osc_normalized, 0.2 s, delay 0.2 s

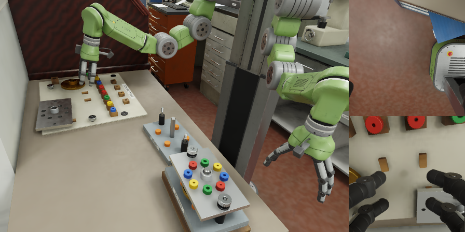R 589 -335 93, 24 -8 -97, 32 95 0, 45, tips 18 -31 147, 18 30 147, -18 30 147, -18 -31 146. L 358 467 73, 0 0 -100, 0 -100 0, 126, tips 18 74 147, 18 -74 147, -18 -74 147, -18 74 147. Base. Camera 914 590 520, -57 -63 -53, -77 64 7

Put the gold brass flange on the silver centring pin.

[0.048, -0.298, -0.036, -0.001, -0.002, -0.009, 0.28, 0.000, 0.000, 0.000, 0.000, 0.000, 0.000, 0.000, 0.000, 0.000, 0.000, 0.000, 0.000, 0.000, 0.000, 0.000, 0.000, 0.000, 0.000, -1.00, 0.000, 0.000, 0.000, 0.000, 0.000, 0.000, 0.000, 0.000, 0.000, 0.000, 0.000, 0.000, 0.000, 0.000, 0.000]
